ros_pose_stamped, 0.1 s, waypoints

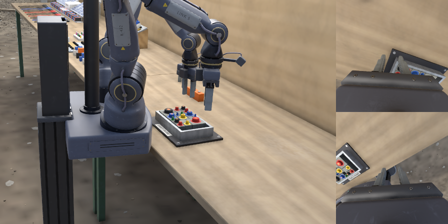R 290 -322 1083, 0 0 -100, -30 -95 0, 33. L 400 178 948, 3 3 -100, 41 -91 -1, 37. Base. Camera -195 -1515 1534, 27 90 -35, 96 -27 5
right_pose: {position: {x: 0.2900, y: -0.3221, z: 1.0825}, orientation: {x: -0.989, y: 0.151, z: -0.001, w: 0.001}}
right_gripper: {position: 0.0332}
left_pose: {position: {x: 0.3999, y: 0.1785, z: 0.9483}, orientation: {x: -0.977, y: -0.212, z: -0.015, w: 0.010}}
left_gripper: {position: 0.0369}
base: {forward: 0.0000, left: 0.0000, turn_left: 0.000}

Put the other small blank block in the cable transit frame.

right_pose: {position: {x: 0.2899, y: -0.3225, z: 1.0824}, orientation: {x: -0.989, y: 0.151, z: -0.001, w: 0.001}}
left_pose: {position: {x: 0.4186, y: 0.2535, z: 0.9486}, orientation: {x: -0.962, y: -0.272, z: -0.021, w: 0.014}}
base: {forward: 0.0004, left: -0.0002, turn_left: -0.001}
